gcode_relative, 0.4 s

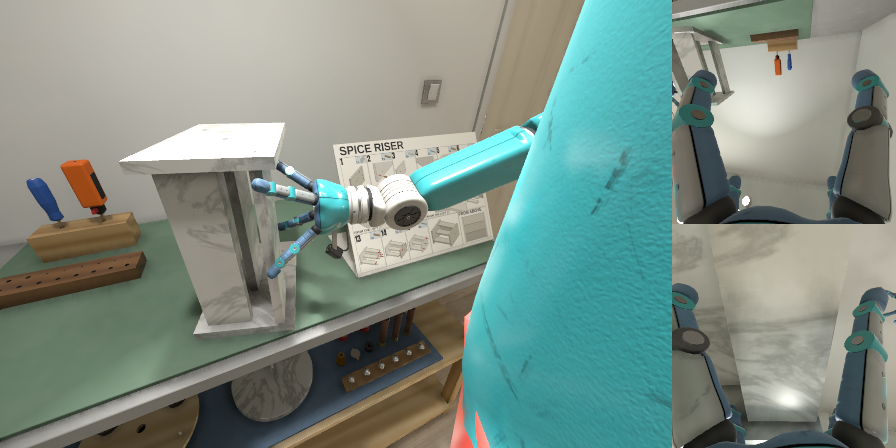R 412 -290 227, 73 68 -1, -48 52 71, 126, tips 0 -96 107, 93 0 111, 0 95 109, -93 0 112. L 400 352 232, 74 -67 -2, 50 57 -66, 126, tips 0 86 115, 86 0 115, 0 -86 115, -86 0 115. Base. Head -55 30. Camera 128 -74 401, 50 -71 -50, -82 -58 0

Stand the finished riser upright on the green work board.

T1 G91 G1 X1.4 Y1.2 Z0.0 A-0.4 B-0.2 C0.0 S126.1
T1 M100 (thumb) 0.0 2.1 1.6
T1 M100 (index) 2.4 0.0 -2.0
T1 M100 (middle) 0.0 1.0 -1.0
T1 M100 (ring) -2.4 0.0 -2.0
